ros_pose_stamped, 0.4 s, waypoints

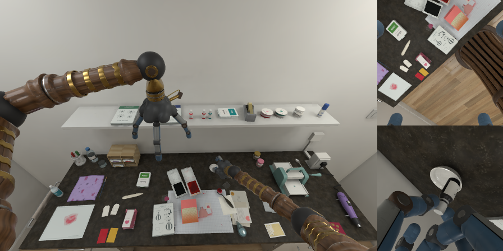R 805 -249 111, 63 13 -77, -21 98 0, 11, tips 0 -15 179, -26 0 114, 0 16 180, -60 0 179. L 579 98 699, 0 0 -100, 0 -100 0, 195, tips 0 110 179, 110 0 179, 0 -110 179, -110 0 179. Camera 123 -2 1153, 75 -2 -66, -2 -100 0
right_pose: {position: {x: 0.8053, y: -0.2493, z: 0.1106}, orientation: {x: -0.099, y: 0.935, z: 0.035, w: 0.339}}
right_gripper: {position: 0.0114}
right_thumb: {thumb_x: 0.0000, thumb_y: -0.0152, thumb_z: 0.1792}
right_index: {index_x: -0.0255, index_y: 0.0000, index_z: 0.1136}
right_middle: {middle_x: -0.0001, middle_y: 0.0158, middle_z: 0.1799}
right_ring: {ring_x: -0.0598, ring_y: 0.0000, ring_z: 0.1790}
left_pose: {position: {x: 0.5794, y: 0.0981, z: 0.6994}, orientation: {x: -1.000, y: 0.001, z: 0.001, w: 0.001}}
left_gripper: {position: 0.1954}
left_thumb: {thumb_x: 0.0000, thumb_y: 0.1098, thumb_z: 0.1788}
left_index: {index_x: 0.1099, index_y: 0.0000, index_z: 0.1788}
left_middle: {middle_x: 0.0000, middle_y: -0.1099, middle_z: 0.1788}
left_ring: {ring_x: -0.1098, ring_y: 0.0000, ring_z: 0.1788}

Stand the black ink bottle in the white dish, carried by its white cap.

right_pose: {position: {x: 0.8207, y: -0.2456, z: 0.1077}, orientation: {x: -0.099, y: 0.935, z: 0.035, w: 0.338}}
right_gripper: {position: 0.0000}
right_thumb: {thumb_x: 0.0000, thumb_y: -0.0115, thumb_z: 0.1775}
right_index: {index_x: -0.0262, index_y: 0.0000, index_z: 0.1140}
right_middle: {middle_x: -0.0001, middle_y: 0.0107, middle_z: 0.1773}
right_ring: {ring_x: -0.0602, ring_y: 0.0000, ring_z: 0.1788}
left_pose: {position: {x: 0.5795, y: 0.0981, z: 0.6993}, orientation: {x: -1.000, y: 0.001, z: 0.001, w: 0.000}}
